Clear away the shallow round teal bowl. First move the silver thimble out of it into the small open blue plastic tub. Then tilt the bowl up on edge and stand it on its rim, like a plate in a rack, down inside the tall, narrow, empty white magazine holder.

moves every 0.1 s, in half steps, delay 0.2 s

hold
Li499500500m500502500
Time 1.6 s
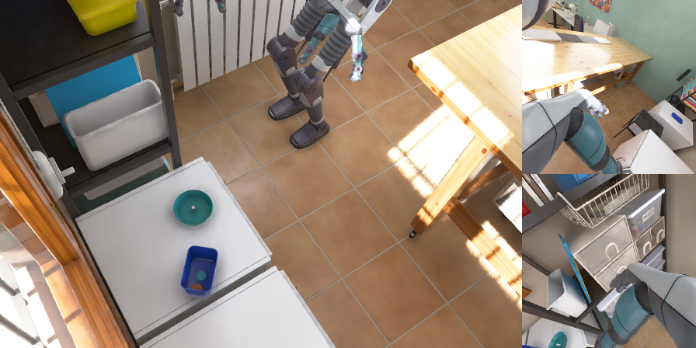C559 R468770551501558419406529519119t521486652i530630654m506630655e424689662 L556734468478563426405470504119t521513652i530370654m506370654e645661510

Li497500500m500524498
Li494500500m500554482
Li493500499m502565454
Lm503546449
Lm502519465
hold
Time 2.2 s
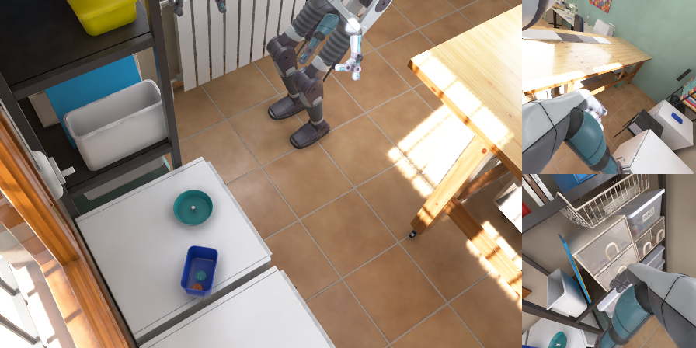C559 R468770551501558419406529519119t521486652i530630654m506630655e424689662 L556734468478563426405470504094t521514652i524372654m506427633e645661510

Lm500501492
Li499501500
L497502497503498503500t500497501i500504501e500498502
L492506494506494509500t500493501i500506500e499494502
L486514487514490515500t500490501i500507499e497492505
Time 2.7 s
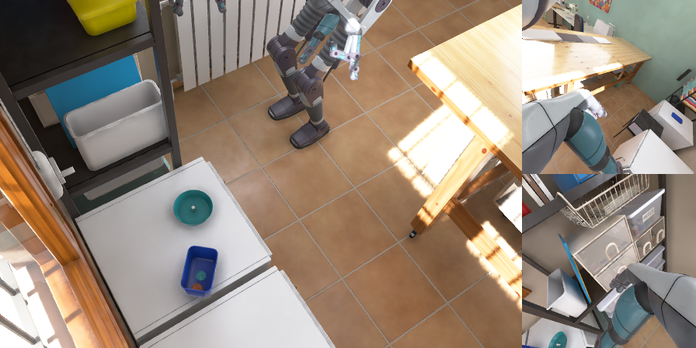C559 R468770551501558419406529519119t521486652i530630654m506630655e424689662 L556734468478563426405470504083t521514652i522376654m508446594e645661510

L478522479523484525500t500490501i500507499e502512491
L471528474528480532500t500490500i500508499e512542472
L468532469532478538500t500490500i500509500
L466534469536476539500t500490500i500510500
L462532472538474538500t500490500i500510500
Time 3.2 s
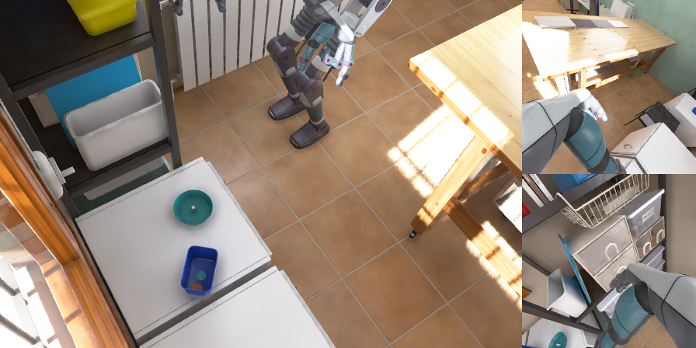C559 R468770551501558419406529519119t521486652i530630654m506630655e424689662 L551739464474570433412454486063t522500654i522389655m508446593e645664508

L459532477538476536500t500490500i500510500
L460532479538476536500t500490500i500511500
L462532478540476536500t500490500i501511500
L462534478541476533500t500490500i500505500e506586466
L462534478541476533500t500490500i500505500e504594466
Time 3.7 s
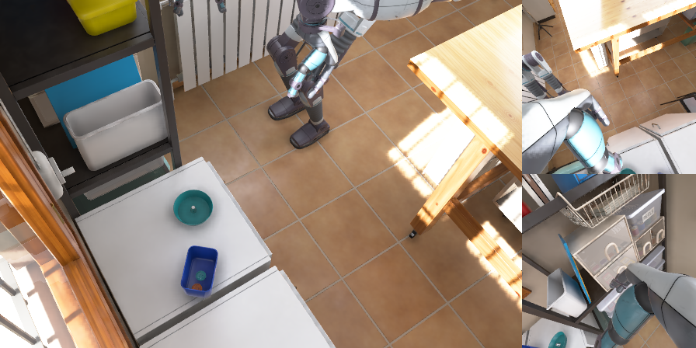C559 R468770551501558419406529519119t521486652i530630654m506630655e424689662 L540748458462579452440439448039t522484654i522405655m508446593e648683497

L462534480541476533500t500500499m500500499e506592472
L462532480539476534500t500498499i501508499m500500497
L463534482541474531500t500498500i500501500m501500500
L464534480541472531500t500496500m500500501
L466534477540470529500t500501500i500498500
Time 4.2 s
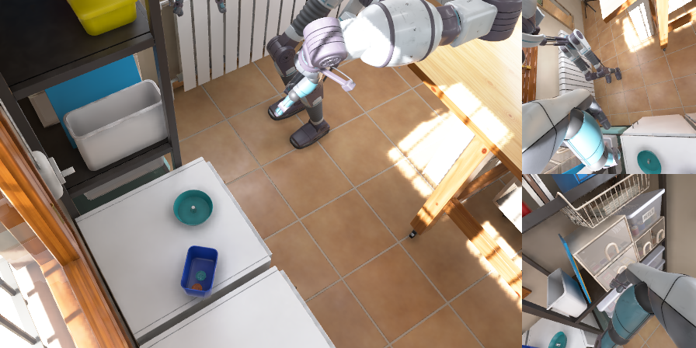C559 R468771550501558419406529519119t521486652i530630654m506630655e424689662 L529757453446579472474452416025t522475653i522414655m508446592e649705489

L468534477538468530500t500497499i500504499m500500499
L468534477538466528500t500499500i500499500m500500501
L468534479539466525500i500501500m500499500
L468532479539464524500t500496500i500503500m500500498
L466532479536462522500t500492499i501508499m500501496
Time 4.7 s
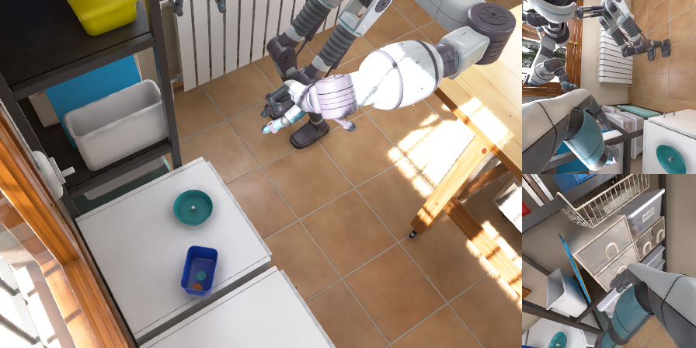C559 R468771551501558419406529519119t521486652i530630654m506630655e424689662 L519766447432571483510486402020t522471653i523416654m509446592e650721487

L466532479536460520500t500500501i500497500m500500501
L467532481536458520500
L467532483537458518500t500504501
L465530484537458516500
L462528487536456514500
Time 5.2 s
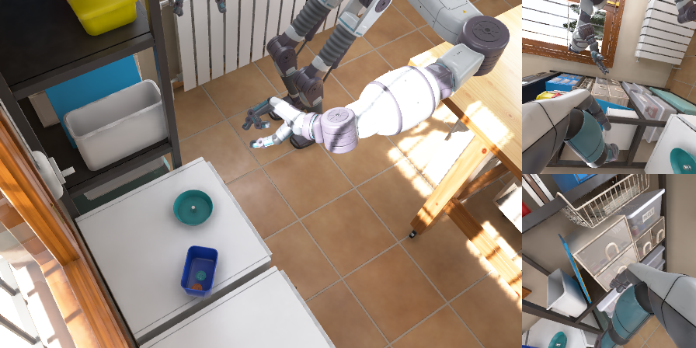C559 R468770551501558419406529519119t521486652i530630654m506630655e424689662 L510774441426564481544525414019t522469653i523415654m509446592e652732488

L461530491536456512500
L462528489536456512500
L465528490534456512500
L467530492533456510500
L467532492535454508500
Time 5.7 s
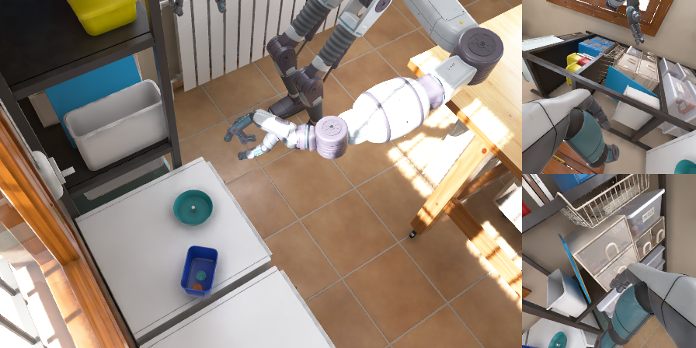C559 R468770551501558419406529519119t521486652i530630654m506630655e424689662 L501782436428564474568556453021t522470654i523413654m509445593e653743489

L469530489533454508500
L471530491533454508500
L473534490533452508500
L473536490531452509500
L475538490532454506500
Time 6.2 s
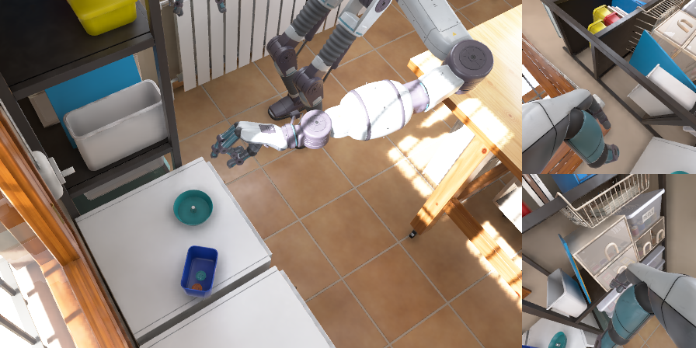C559 R468770551501558419406529519119t521486652i530630654m506630655e424689662 L493790432436569467572570505021t522471654i523413654m509445593e652755490

L477540489532454506500
L477540491532454506500
L478546493534454506500
L478546495534454506500
L481548496536456506500
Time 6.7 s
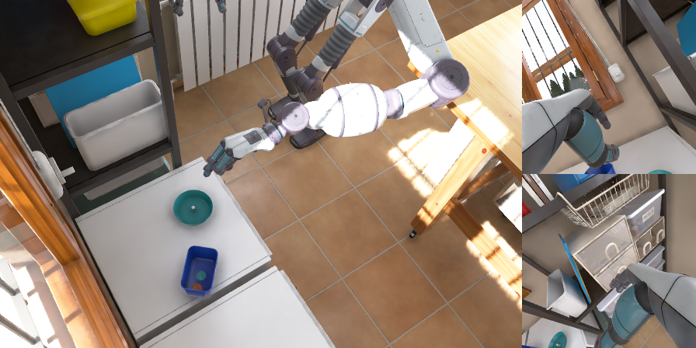C559 R468771551501558419406529519119t521486652i530630654m506630655e424689662 L488802428446576465553564556021t522471654i523413654m509445593e643775492

L483548498537456507500e433578520
L488548501536456512500
L492548502536458512500
L497548503536458514500
L499548504534456514500
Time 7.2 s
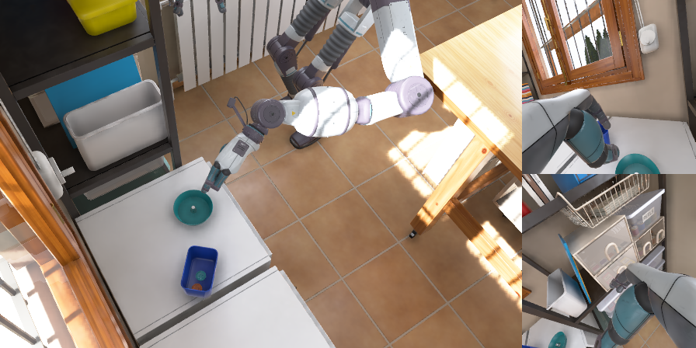C559 R468770551501558419406529519119t521486652i530630654m506630655e424689662 L484816427452583473518539590021t522471654i523413654m509445593e626798498

L501546506530458515500e448554533
L504542507528462514500e456542529
L506532507521470509500
L503522505514478505500
L501510504507488502500
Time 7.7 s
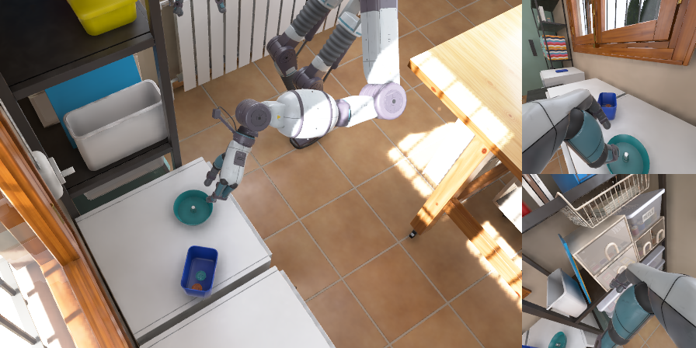C559 R468770551501558419406529519119t521486652i530630654m506630655e424689662 L484830429448583482478508597021t522471654i523413654m509445593e612814507

hold
L500500500
L500500500500500500500
hold
L496506499
L489516497
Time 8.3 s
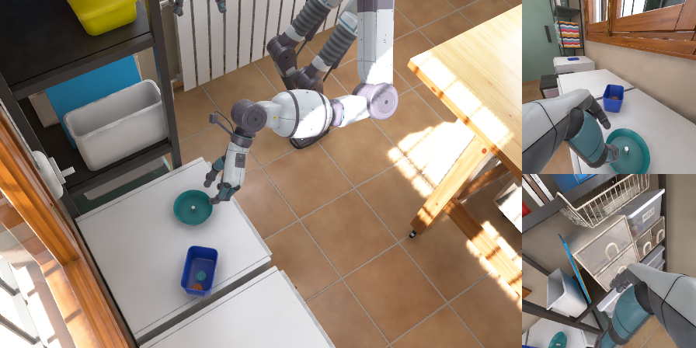C559 R468770551501558419406529519119t521486652i530630654m506630655e423689662 L485833430447583482468500595021t522471654i523413654m509445593e608817510

L480530495
L472542494
L468548494e469512508
L468548494e469510508
L472544494e473510509
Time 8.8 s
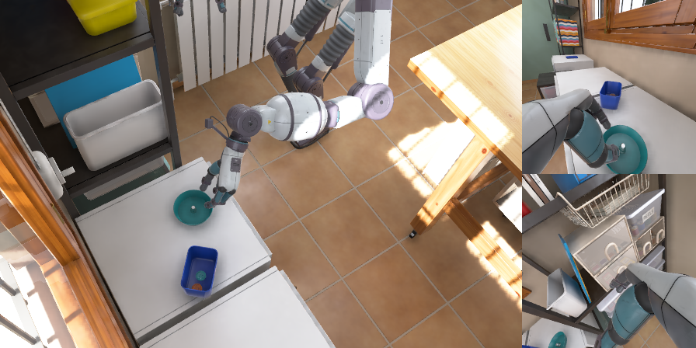C559 R468770551501558419406529519119t521486652i530630654m506630655e423689662 L481839429447583483468500595021t522471654i523413654m509445593e604819511

L476536495
L482526494
L486520495
L491514498
hold
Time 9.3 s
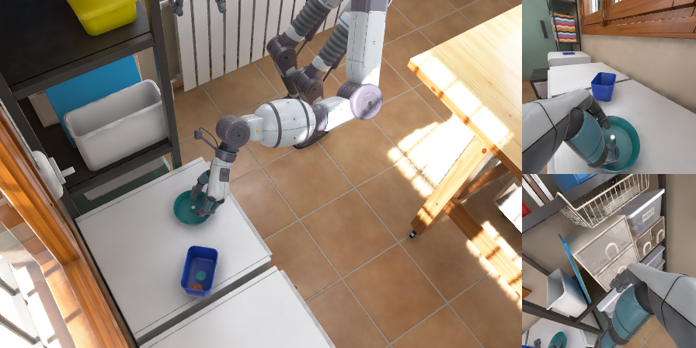C559 R468770551501558419406529519119t521486652i530630654m506630655e424689662 L473850427447583482468500595021t522471654i523413654m509445593e597821513

hold
hold
Lt499497500i499499501
Lt500494500i500502501
Lt500491500i500506500
Lt500489500i501509500
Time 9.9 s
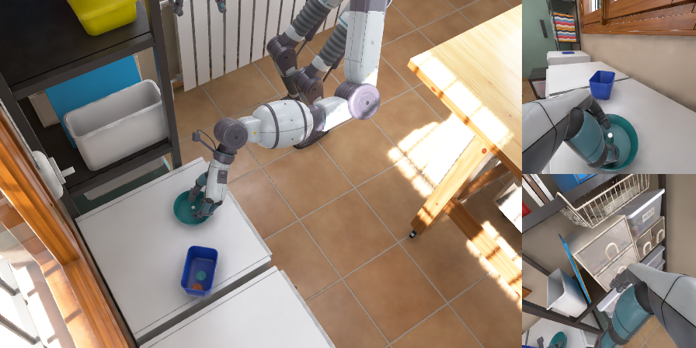C559 R468770551501558419406529519119t521486652i530630654m506630655e423689662 L472852427447583482468500595021t522470654i523412655m509445593e596822513

Lt500490500i501510500
Lt500495500i501511500
Lt500499499i500502499
Lt501496498i501504498m500500499
Lt501491497i501506498m500500496
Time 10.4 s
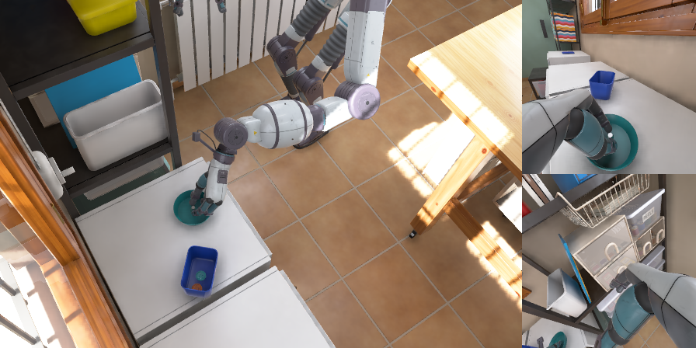C559 R468770551501558419406529519119t521486652i530630654m506630655e423689662 L472852427447583482468500595004t521458654i523422656m509445593e596822513

Lt501489497i501509498
Lm500500496
L500492500i502510497m500500496
L500478500m500500496
L501460487500502498500m500500496
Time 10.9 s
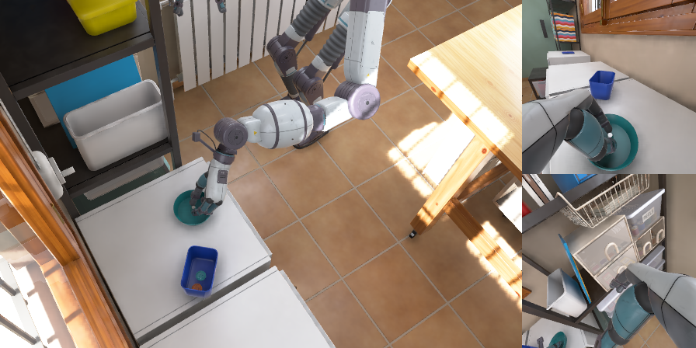C559 R468770551501558419406529519119t521486652i530630654m506630655e423689662 L472852427447583482468500595003t521457653i523423655m509445589e596822513

L502446467499506494500e498468466
L503444437500512490500m500500496e494450450
L504454408499520486500e488440441
L505460392498524484500m500500496e481436441
L507464387498524484500e474434445
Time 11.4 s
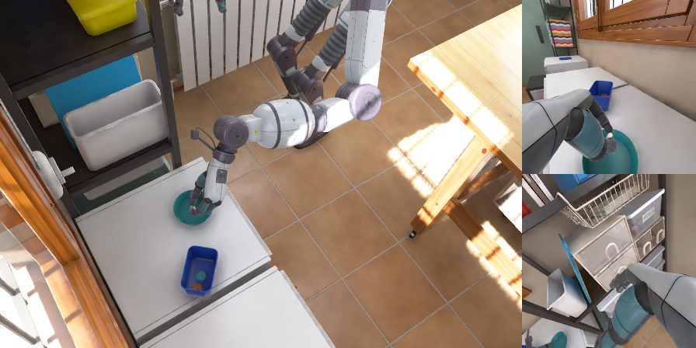C559 R468770551501558419406529519119t521486652i530630654m506630655e423689662 L473841419450585484473502596003t521457653i524423655m509445583e595815507

L507466385496524484500e465432449
L505472386496524484500e454430456
L506476391496522484500
L505480402497520486500
L504488425498514490500
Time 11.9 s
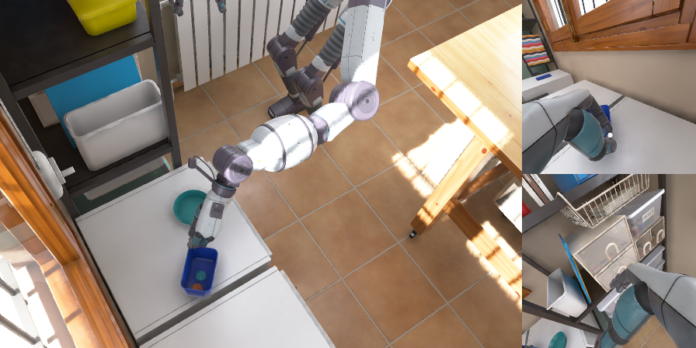C559 R469770551501558419406529519119t521486652i530630654m506630655e424689662 L475833390461592493496506600003t521457653i524423655m509445579e585797492

L502490448497508495500
L502496473497506497500
hold
hold
hold
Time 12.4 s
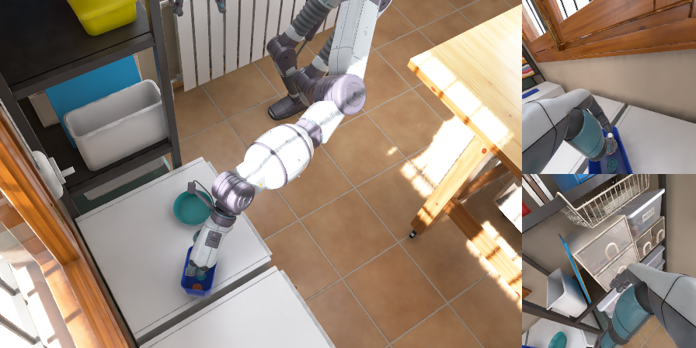C559 R468771551501558419406529519119t521486652i530630654m506630655e424689662 L476829372468595497510507599003t521457653i524423655m509445579e573784487

L500504500
L502516500t502491498m500499500
L504532501
L504552501
L502564501
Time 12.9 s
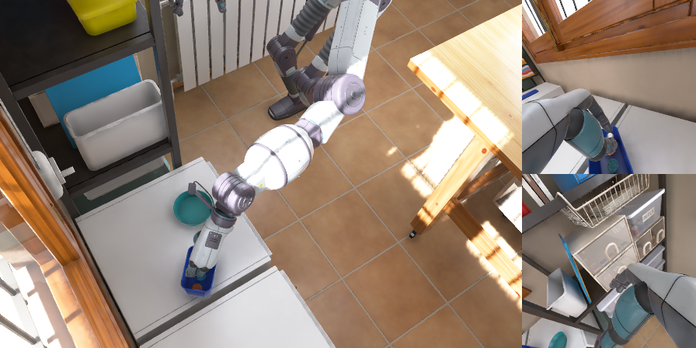C559 R468770551501558419406529519119t521486652i530630654m506630655e423689662 L476831372468595496510507599003t521457653i524423655m509445579e573785487

L500566500
L502558500
L500544502
L500530502
L500516500
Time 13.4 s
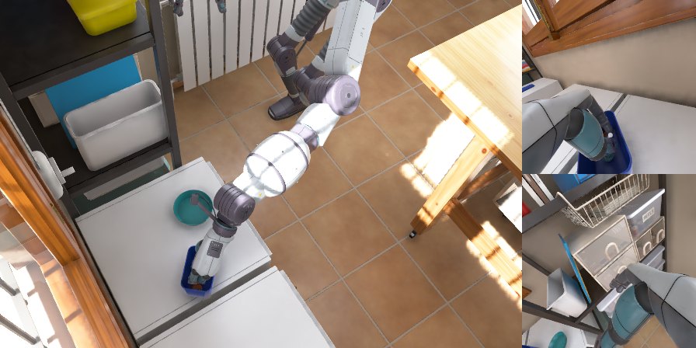C559 R468771550501558419406529519119t521486652i530630654m506630655e424689662 L477846372468595496510507599004t522458653i524423655m509444579e570789490

hold
L500500500
hold
Lt502493498i500506498
Lt501498499i500502499
Lt500501500i501500500
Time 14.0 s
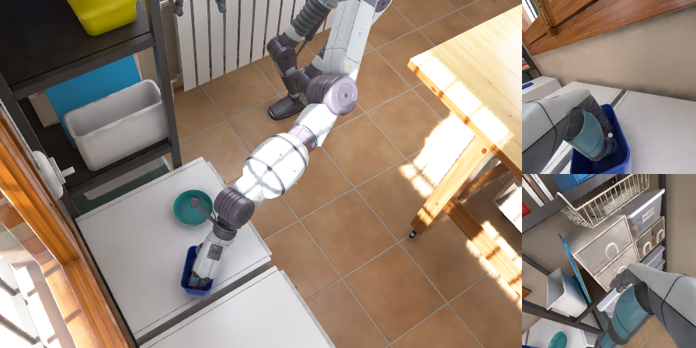C559 R468770551501558419406529519119t521486652i530630654m506630655e423689662 L477851372468595496510507599004t522458653i524423655m509444579e569790490

Li501500500
Lt500501500i500499500
Lt500501500
Lt500503500i499497500
Lt500507500i499495500m500501504
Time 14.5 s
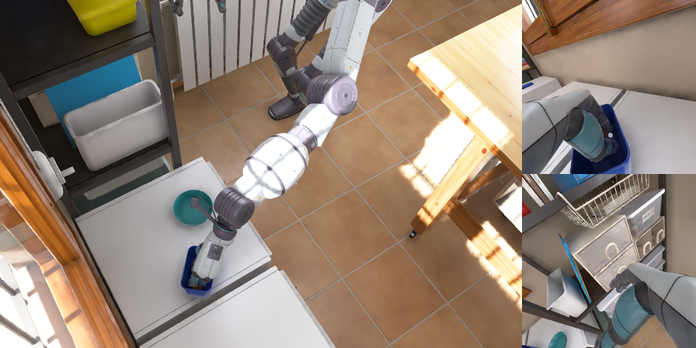C559 R468770551501558419406529519119t521486652i530630654m506630655e423689662 L477851372468595496510507599006t522459654i524422655m509444579e569790490

Lm500500507
Li500499500m500500507
L500498500t500501500i500501500m500500507
L500486500m500500503
L500470500m500500503
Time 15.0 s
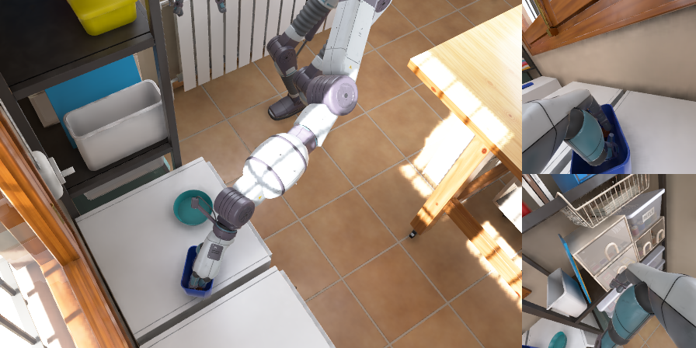C559 R468770551501558419406529519119t521486652i530630654m506630655e423689662 L477851372468595496510507599015t522466653i523417655m509445585e569790490

L500450500m500500503
L502434500e523484484
L502422501500502500500m500500502e529480483
L504428509501504506500m500501502
L513460536508512523500
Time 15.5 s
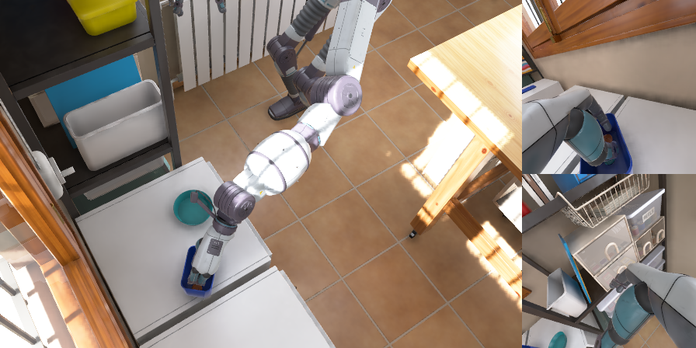C559 R468771551502558419406529519119t521486652i530630654m506630655e423689662 L477840372468595496509508599015t522466653i523418655m509445591e572788488

L525496562516520539500
L532514572518524547500
L531516575518524549500
L529520575519524551500
L529522575519526551500
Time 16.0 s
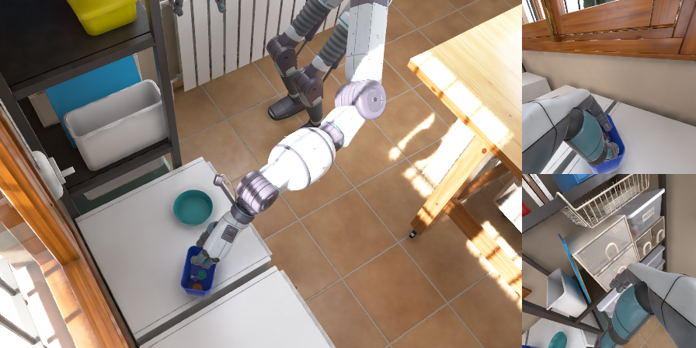C559 R468770551502558419406529519119t521486652i530630654m506630655e423689663 L480831384447584508521504598014t522466653i523418655m509446593e593795490

L528526573519526551500
L528526571519524551500
L524526566516520548500
L520524557514518542500
L514518542511514530500
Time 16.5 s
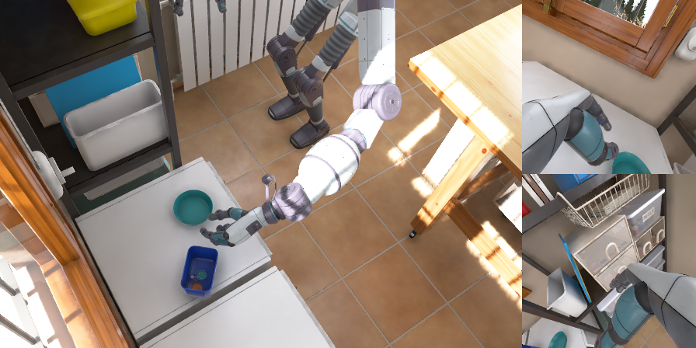C559 R469770551502558419406529519119t521486652i530630654m506630655e423689663 L486835406421551534541503591014t522466653i523418655m509446593e608811503

L509512527507510519500
L503508514504506509500
L501504504
hold
hold
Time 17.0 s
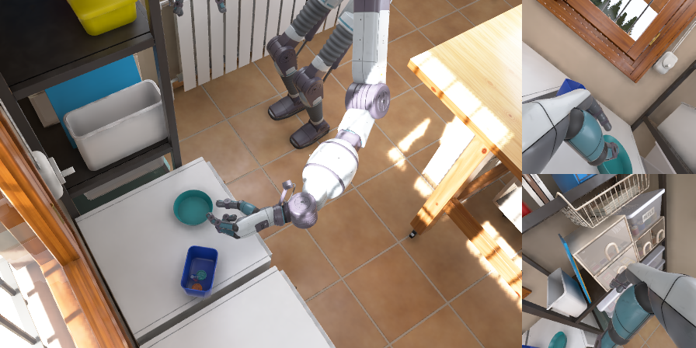C559 R468770551502558419406529519119t521486652i530630654m506630655e423689662 L490838417415528545549508587014t522466653i523418655m509446593e604821513

Lt500501500i499497501m500500501
Lt499511502i500486502m499498513
Lt499526502i502472502m498488537
Lt500539499i505465499m496453555
Lt501532498i506473498m498429544
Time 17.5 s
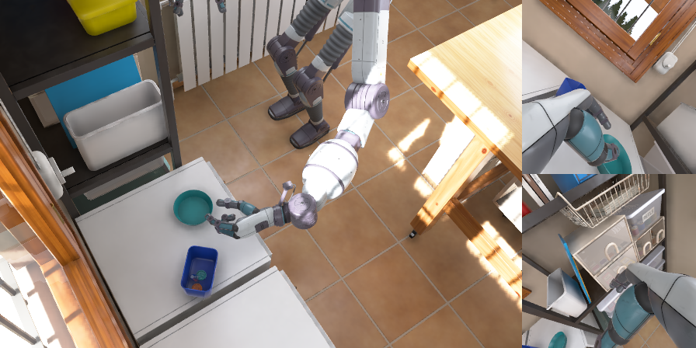C559 R468770551501558419406529519119t521486652i530630654m506630655e423689663 L490838417416528546549507587026t521473655i523408657m508446602e604821513

Lt501522496i505482497m499440520
Li503491498m500471503
Li501496499m500490499
hold
hold
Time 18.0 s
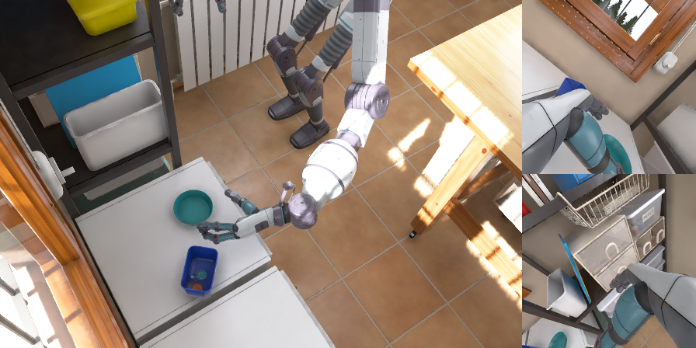C559 R468770551501558419406529519119t521486652i530630654m506630655e423689662 L490838417416528546549507587119t522513652i530372654m505373655e604821513

hold
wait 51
L493510504
L485524508
L476538512
L471544515
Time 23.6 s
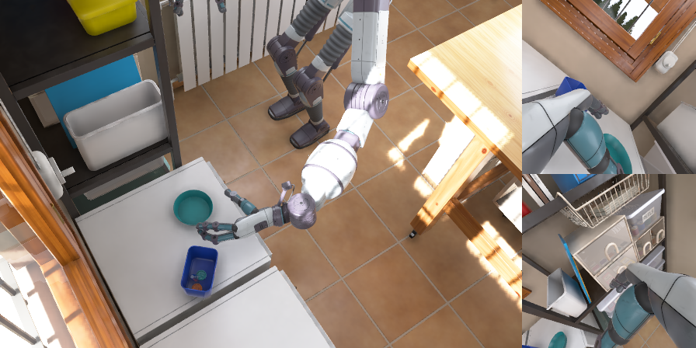C559 R468770551501558419406529519119t521486652i530630654m506630655e423689663 L489840417416528546549507587119t522513652i530372654m505370654e603821513

L465544519
L464536521
L465524519
L467516518
L471508515
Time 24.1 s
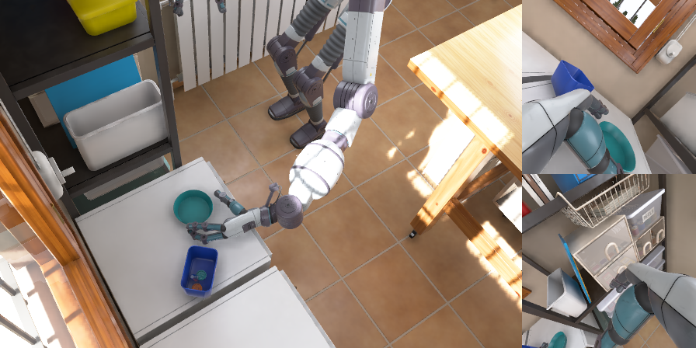C559 R468770550501558419406529519119t521486652i530630654m506630655e423689662 L480850422416527546549507587119t522513652i530372654m505370654e595824516

L477506514
L487502507
hold
hold
hold
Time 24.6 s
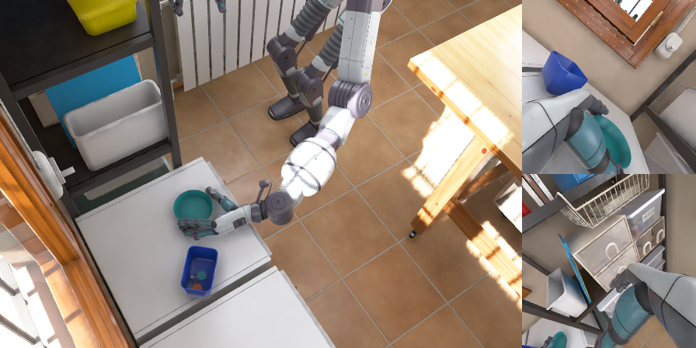C559 R468770551501558419406529519119t521486652i530630654m506630655e423689662 L474852425416528546549507587119t522513652i530372654m505370654e592826518

hold
Lt502492501i500495498m500506500
Lt503485503
Lt503484503
Lt502482502
Lt502479502m501506501
Lm502511501
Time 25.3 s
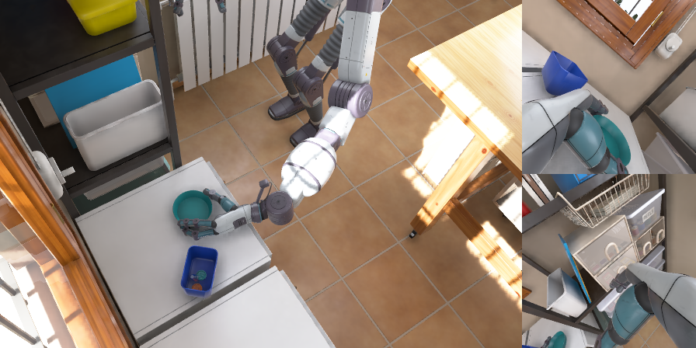C559 R468770551501558419406529519119t521486652i530630654m506630655e423689662 L474852425416528546549507587111t525502654i530370653m505372654e592826518

Lt501484501m503511501
Lm503511501
Lm502511501
hold
hold
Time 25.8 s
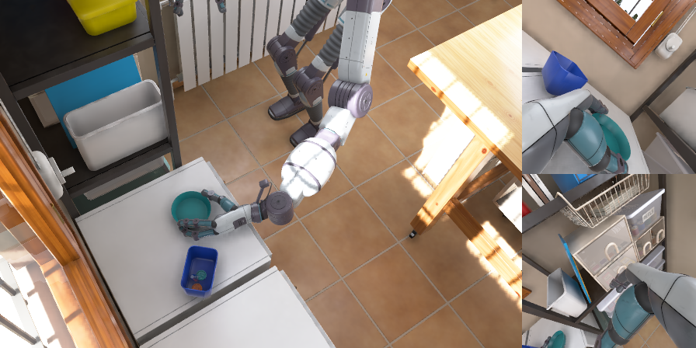C559 R468770551501558419406529519119t521486652i530630654m506630655e423689662 L474852425416528546549507587107t527496655i530370653m507368653e592826518

L500486502
L501468506498502499500
L506446523496506491500
L509430547493510481500
L512422567491516471500
L514422581490520465500e603436450
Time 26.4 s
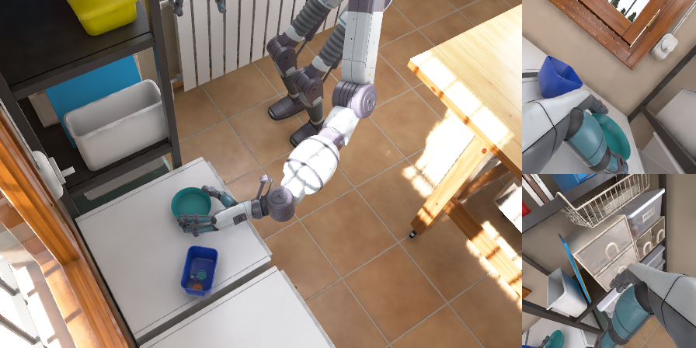C559 R468771550502558419406529519119t521486652i530630654m506630655e423689662 L475846427417531547551507586107t527496655i530370653m507367653e597825517

L515424585489520464500e589422443
L513426585489522464500e566418443
L512424584490524465500
L510424584490524465500
L508424584489526464500
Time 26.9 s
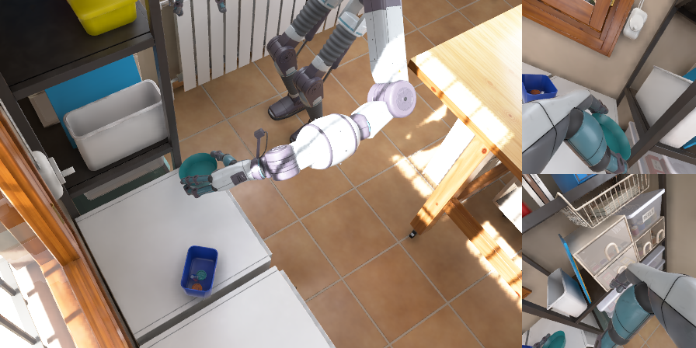C559 R468770551502558419406529519119t521486652i530630654m506630655e423689663 L479826449440559554565497576107t527495655i530370653m507367653e621808505

L506424585491528463500
L504422583491528465500
L501422582490530467500
L495422581488532468500
L489420581489532470500
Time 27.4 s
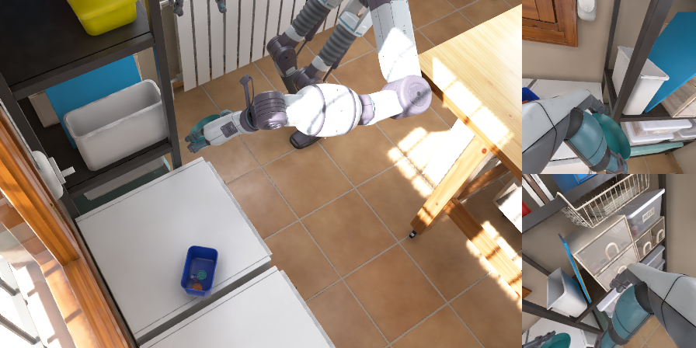C559 R468770551501558419406529519119t521486652i530630654m506630655e423689662 L482807472475579557577480561107t527495655i530370653m507367653e622789491

L479422573486530475500
L470428563485528479500
L472444544488522484500
L478462526492514492500
L488482511
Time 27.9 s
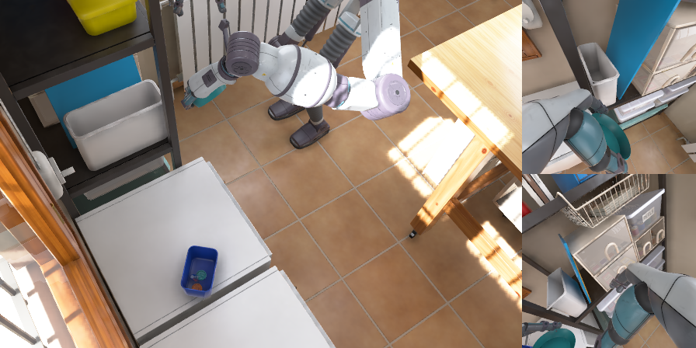C559 R468770551501558419406529519119t521486652i530630654m506630655e423689662 L480787492511587548584466543107t527495655i530369653m507367653e600780483

hold
L500498500500502500500
hold
hold
L488490503494502501500
